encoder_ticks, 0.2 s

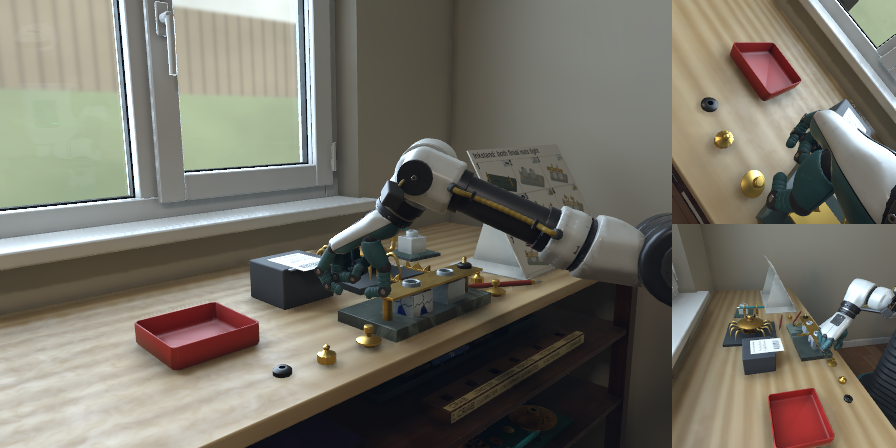R joints 31 -2 86 -6 -76 5, 602 -227 69, 1 0 -100, 100 -10 1, 21, tips 17 22 106, 17 72 107, 6 44 74, -10 40 66, -21 39 60. Torso joints 318. Base. Camera 384 495 317, 32 -93 -18, -95 -32 -2
2400,2025,3023,1983,1183,2109,21,17,22,106,17,72,107,6,44,74,-10,40,66,-21,39,60,318,0,0,2048

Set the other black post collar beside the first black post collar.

2351,2106,3115,2031,1135,2159,21,16,22,107,17,72,108,6,44,73,-10,40,65,-22,40,59,318,0,0,2048
